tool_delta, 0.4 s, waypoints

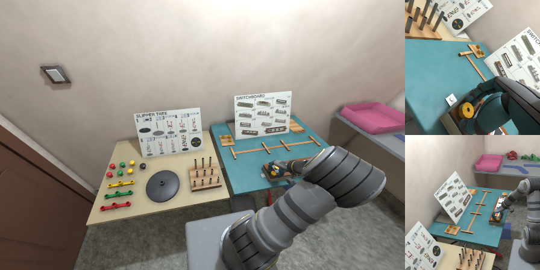R 372 630 370, 0 100 -1, -37 1 93, 28, tips 9 19 104, 20 58 105, 7 61 105. Base. Head -10 44. Camera 695, 0 69 72, 100 0 0

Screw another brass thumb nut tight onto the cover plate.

R500499495500500500502t504499500i500502500m499499500
